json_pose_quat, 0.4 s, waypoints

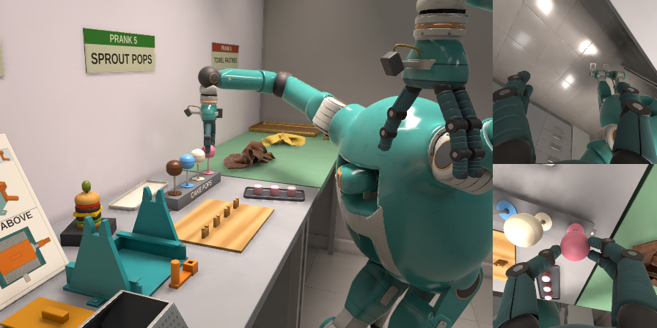R 400 -497 984, 0 0 -100, -33 -94 0, 38, tips 0 -29 145, 12 27 146, -12 27 147. L 345 398 1165, 0 0 -100, 0 -100 0, 126, tips 0 75 145, 12 -74 147, -12 -74 147. Base. Camera 758 812 1283, -35 -90 -26, -94 35 3
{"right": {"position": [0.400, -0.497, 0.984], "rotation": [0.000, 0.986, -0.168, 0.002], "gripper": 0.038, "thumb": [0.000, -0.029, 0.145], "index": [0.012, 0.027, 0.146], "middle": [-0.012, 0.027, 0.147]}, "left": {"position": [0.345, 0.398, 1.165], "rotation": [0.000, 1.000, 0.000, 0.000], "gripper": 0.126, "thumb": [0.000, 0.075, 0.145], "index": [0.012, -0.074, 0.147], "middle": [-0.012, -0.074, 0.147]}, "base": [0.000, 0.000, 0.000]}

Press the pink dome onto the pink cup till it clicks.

{"right": {"position": [0.399, -0.497, 0.995], "rotation": [-0.001, 0.986, -0.168, 0.001], "gripper": 0.048, "thumb": [0.000, -0.034, 0.145], "index": [0.012, 0.032, 0.146], "middle": [-0.012, 0.032, 0.147]}, "left": {"position": [0.345, 0.398, 1.166]}}
